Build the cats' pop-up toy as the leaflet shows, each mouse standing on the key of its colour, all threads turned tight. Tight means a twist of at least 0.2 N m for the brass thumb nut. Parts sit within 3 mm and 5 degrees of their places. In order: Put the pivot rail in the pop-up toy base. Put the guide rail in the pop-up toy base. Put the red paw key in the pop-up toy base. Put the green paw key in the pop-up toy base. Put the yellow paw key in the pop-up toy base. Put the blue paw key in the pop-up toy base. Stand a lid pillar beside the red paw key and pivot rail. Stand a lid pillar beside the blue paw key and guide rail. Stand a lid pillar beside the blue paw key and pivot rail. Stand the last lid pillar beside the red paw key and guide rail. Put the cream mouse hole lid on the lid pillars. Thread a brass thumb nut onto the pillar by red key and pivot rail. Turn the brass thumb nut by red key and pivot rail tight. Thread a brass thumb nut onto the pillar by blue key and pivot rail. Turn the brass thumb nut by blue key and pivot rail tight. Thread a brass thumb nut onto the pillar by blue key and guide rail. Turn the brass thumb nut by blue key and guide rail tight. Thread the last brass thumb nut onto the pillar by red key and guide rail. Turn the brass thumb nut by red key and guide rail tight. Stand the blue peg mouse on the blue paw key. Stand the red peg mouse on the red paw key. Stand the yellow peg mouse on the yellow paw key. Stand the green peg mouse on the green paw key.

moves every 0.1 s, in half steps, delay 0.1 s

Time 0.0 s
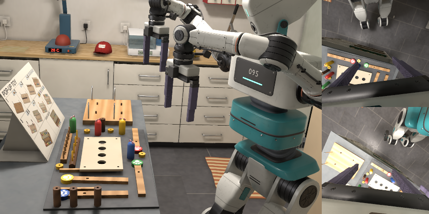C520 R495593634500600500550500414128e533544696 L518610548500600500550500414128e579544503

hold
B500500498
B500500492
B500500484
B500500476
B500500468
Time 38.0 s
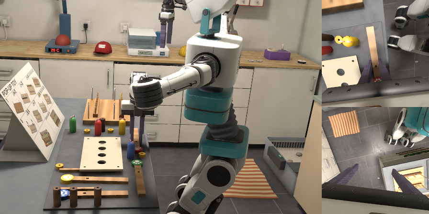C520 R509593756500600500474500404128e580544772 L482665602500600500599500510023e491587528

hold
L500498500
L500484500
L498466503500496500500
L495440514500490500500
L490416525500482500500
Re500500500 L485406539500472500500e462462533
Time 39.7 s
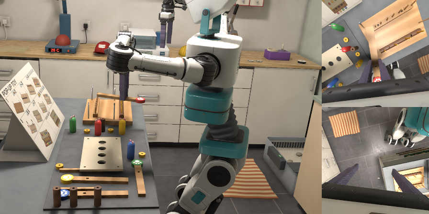C520 R509593756500600500474500404128e580544772 L463635650501600499519501598023e465571575

L480540543502466501500
L488544521502482501500
L495536509
L499520502502498501500
hold
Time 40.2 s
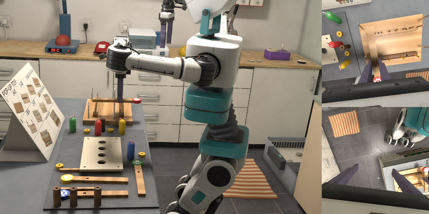C520 R509593756500600500474500404128e580544772 L459643661500600500490500600023e463575586

hold
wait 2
L498502499
L498508499
L498510499
L500510500
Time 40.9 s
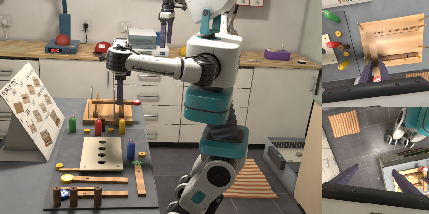C520 R509593756500600500474500404128e580544772 L459645660500600500490500599023e463576585

L500510500
L500512500
L500512500
L500512500
L500510500
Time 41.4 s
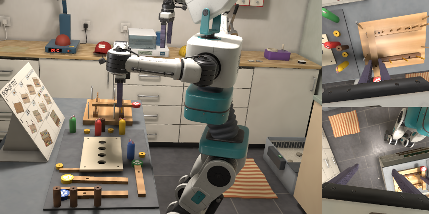C520 R509593756500600500474500404128e580544772 L458648660500600500490500599023e463578585

L500510500
L500510500
L500512500
L500510500
L500510500
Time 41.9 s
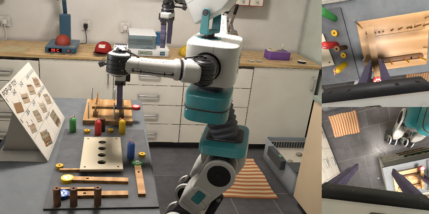C520 R509593756500600500474500404128e580544772 L458651660500600500490500599023e463579585

L500510500
L500512500
L500512500
L500510500
L500510500
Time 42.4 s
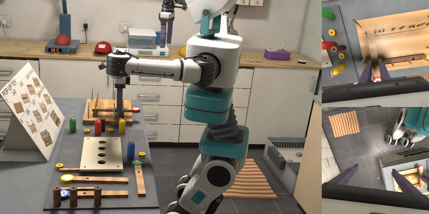C520 R509593756500600500474500404128e580544772 L458654660500600500490500599023e463581585

L500510500
L500508500
hold
hold
L500504500500500500516
hold
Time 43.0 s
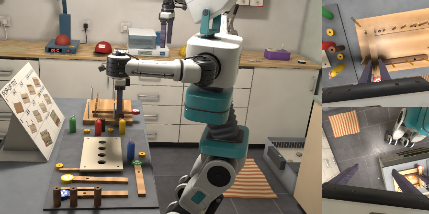C520 R509593756500600500474500404128e580544772 L458656660500600500490500599023e463582585

hold
hold
hold
hold
L500492500
L500478500
